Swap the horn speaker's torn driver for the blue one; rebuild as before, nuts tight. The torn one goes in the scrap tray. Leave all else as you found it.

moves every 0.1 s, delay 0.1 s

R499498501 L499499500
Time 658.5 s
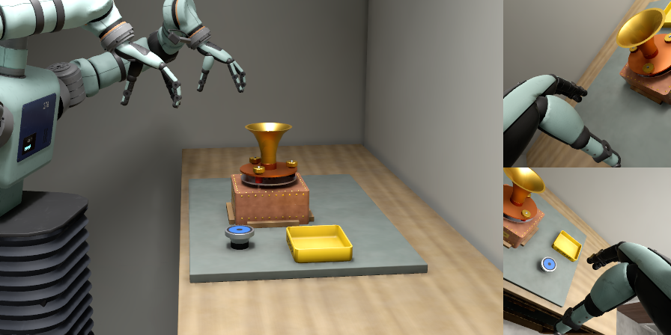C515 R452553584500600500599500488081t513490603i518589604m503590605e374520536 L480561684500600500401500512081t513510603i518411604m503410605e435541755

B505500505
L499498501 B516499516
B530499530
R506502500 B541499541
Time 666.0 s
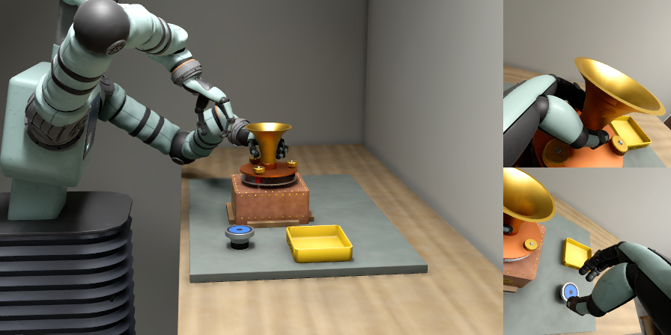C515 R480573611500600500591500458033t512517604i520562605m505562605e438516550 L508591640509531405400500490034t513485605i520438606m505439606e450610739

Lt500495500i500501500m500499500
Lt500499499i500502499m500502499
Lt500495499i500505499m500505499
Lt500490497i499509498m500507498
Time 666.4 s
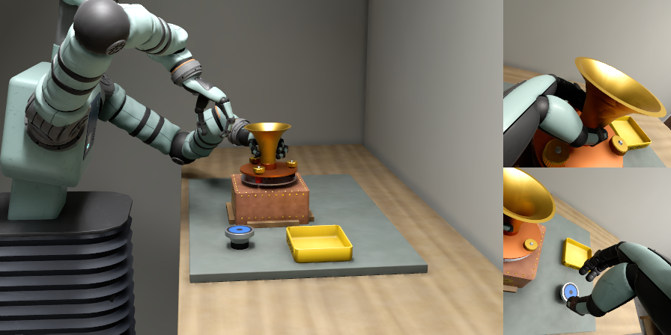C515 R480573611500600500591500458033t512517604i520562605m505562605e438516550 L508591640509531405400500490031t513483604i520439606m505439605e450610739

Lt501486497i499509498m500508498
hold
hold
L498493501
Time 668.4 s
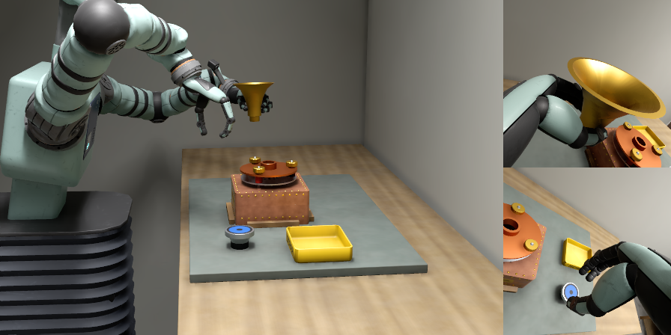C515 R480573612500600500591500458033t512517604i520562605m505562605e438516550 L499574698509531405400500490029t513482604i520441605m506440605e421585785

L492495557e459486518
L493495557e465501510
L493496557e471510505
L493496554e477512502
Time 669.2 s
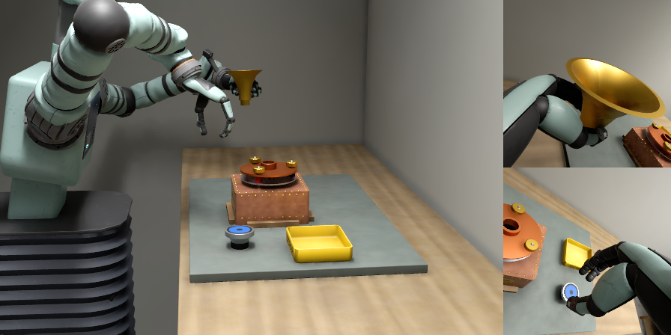C515 R480573612500600500591500458033t512517604i520562605m505562605e438516550 L493571741509531405400501490029t513482604i520441605m506440605e398586791

L498498512
L498498505
hold
hold
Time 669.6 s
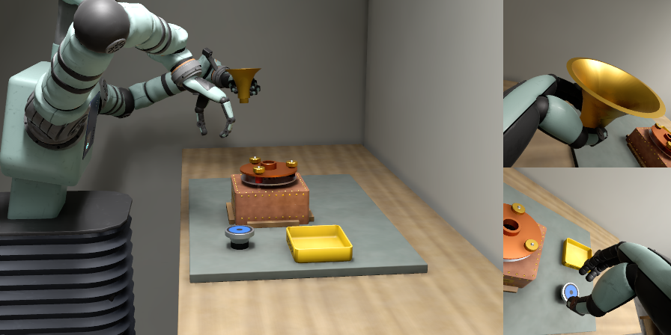C515 R480573612500600500591500458033t512517604i520562605m505562605e438516550 L493571744509531405400500490029t513482604i520441605m506440605e397586791

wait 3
L499499498
hold
L499498499
hold
hold
R507505504495500503500
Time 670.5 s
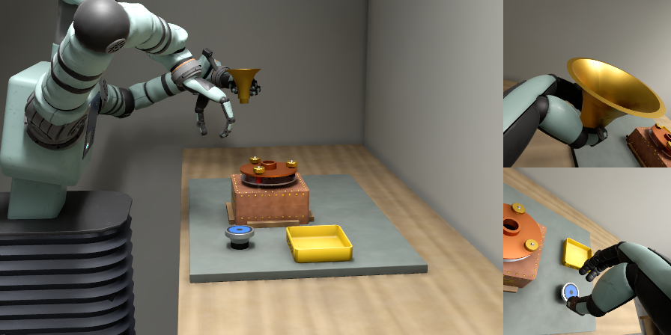C515 R480573612500600500591500458033t512517604i520562605m505562605e438516550 L493572744509531405400500490029t513482604i520441605m506440605e397586791

R516512511489500508500
R526520519483499512500
R533525524480499515500
R535528526478498516500
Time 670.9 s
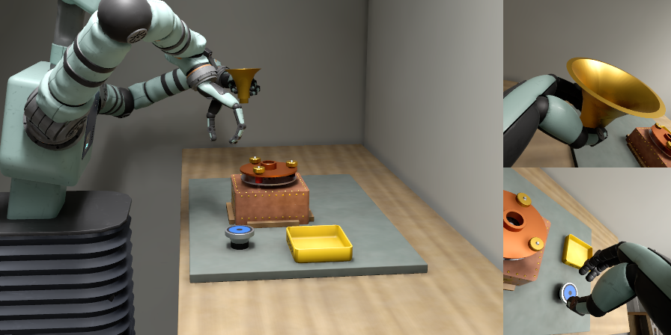C515 R488580617486597480591505458033t512517604i520562605m505562605e454511572 L493572744509531405400500490029t513482604i520441605m506440605e397586791

R534528525478497515500
R527522519483498512500
R518516513488498508500
R509508506494498504500
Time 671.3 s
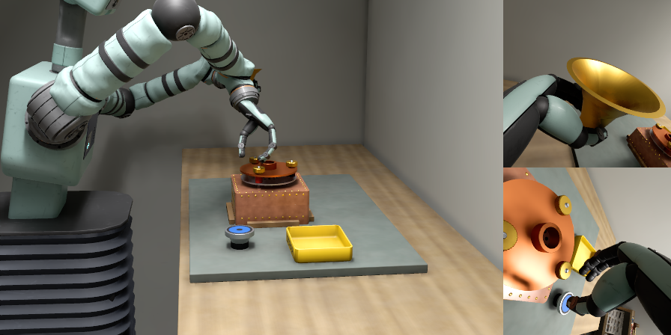C515 R501591627467582452590512458033t512517604i520562605m505562605e465516599 L493572744509531405400500490029t513482604i520441605m506440605e397586791

hold
hold
hold
hold
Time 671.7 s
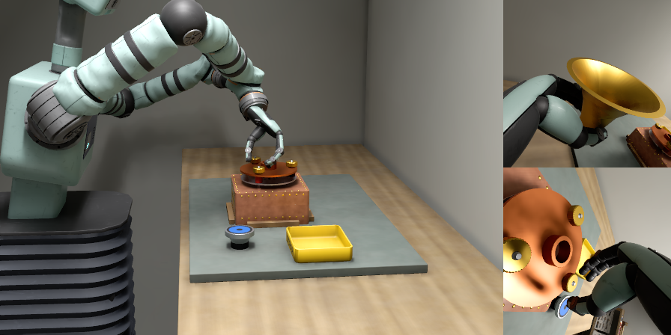C515 R503592628466579449590512459033t512517604i520562605m505562605e466517601 L493571744509531405400501490029t513482604i520441605m506440605e397586791

hold
R499499498
R499498497
hold
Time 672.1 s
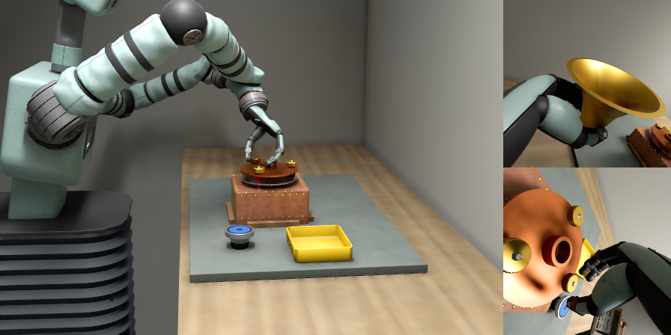C515 R503592628466579449590512459033t512517604i520562605m505562605e466517600 L493572744509531405400500490029t513482604i520441605m506440605e397586791

hold
R499499499
hold
R499501499
R499506499
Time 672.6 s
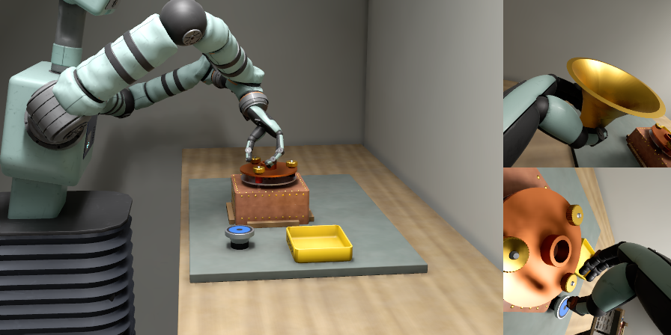C515 R503592627466579449590512459033t512517604i520562605m505562605e466517601 L493572744509531405400500490029t513482604i520441605m506440605e397586791

R498509499
R498509499
R499506499t500505500i500496500m500496500
R498504499500499500500
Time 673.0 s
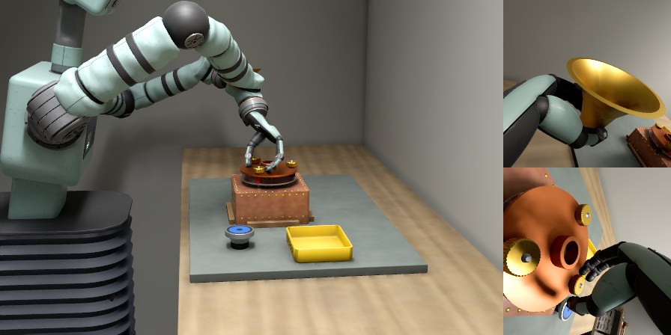C515 R503595628467579449590512459033t512517604i519561605m505562605e467519601 L493571744509531405400501490029t513482604i520441605m506440605e397586791

Rm500496500
R498503498500499501500t500504500m500496500
Rt500504500i502496500m500496500
R497503498500499502500t500499500m500496500
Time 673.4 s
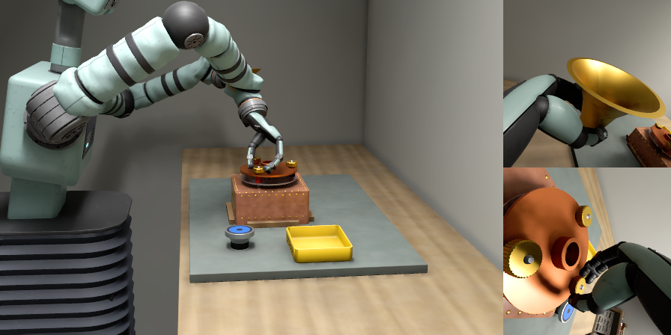C515 R503596628468580448591511460025t513521604i518560605m505557605e467519601 L493572744509531405400500490029t513482604i520441605m506440605e397586791

Rm500496500
R498503498501499501500m500501500
R497503498501499501500i502496500m500501500
hold
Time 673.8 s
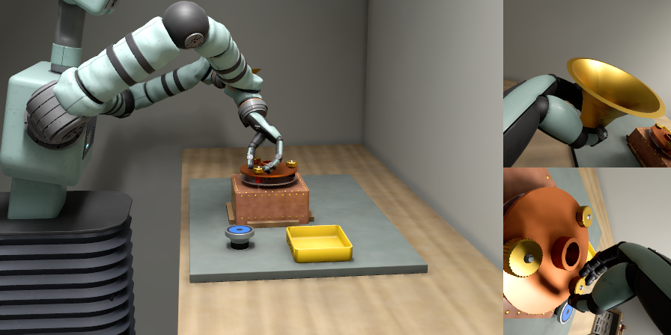C515 R503596627469580448592511461025t512519605i518559605m505555605e467519601 L493572744509531405400500490029t513482604i520441605m506440605e397586791

R497503499500499502500
Ri501497500
R497503498501499501500i501497500
R497503498501499501500
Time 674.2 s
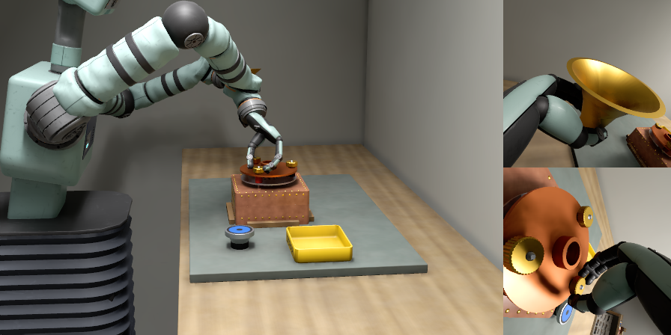C515 R503596628469579447592511462024t512520604i518557605m505556605e467519601 L493572744509531405400500490029t513482604i520441605m506440605e397586791

R497503499500496501500i502497500
R497503499500492502500
R497503499500490502500t501509498i501498499m500496498
R497503499501489501500t503527491i500489497m500487495
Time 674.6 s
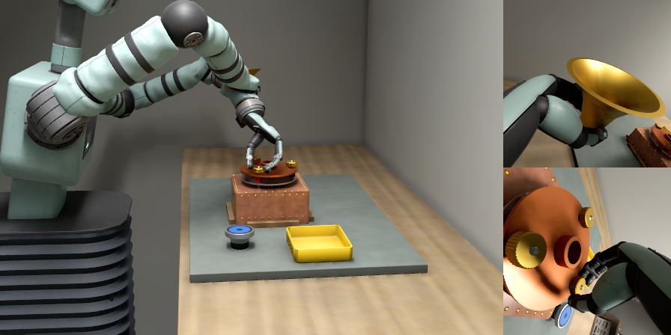C515 R503596627473579445595511470024t513520604i519556605m505556605e466518600 L493571744509531405400501490029t513482604i520441605m506440605e397586791

R496503500501489501500t505540480i499481493m499480491 Lt500487497
R497502500500489501500t506542476i499477491m499480490
R498502500500488502500i499475490m499480490
R498503500500488502500t505541475i498477491m500481490
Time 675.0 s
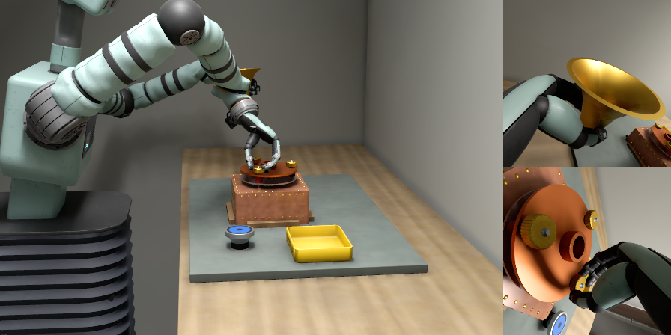C515 R502596627483579441598510486016t515525604i520556605m503550604e465516597 L492571744509531405400501490029t512482604i520441605m506440605e397586791

R498503501501489501500
R499503501501489501500i500476490
R499504502500488502500
R498505503500488502500 Lt503487497
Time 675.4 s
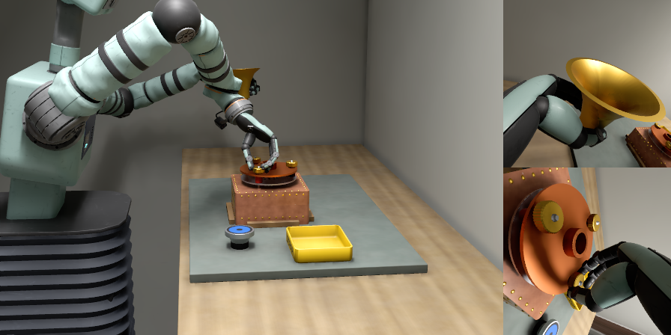C515 R502595626493579439599511502015t520526603i520557605m505549604e464515593 L492571743509531405400501490029t512482604i520441605m506440605e397586791

R498504503501488501500
R499504503501487501500
R499504504500487501500
R498504504500488501500
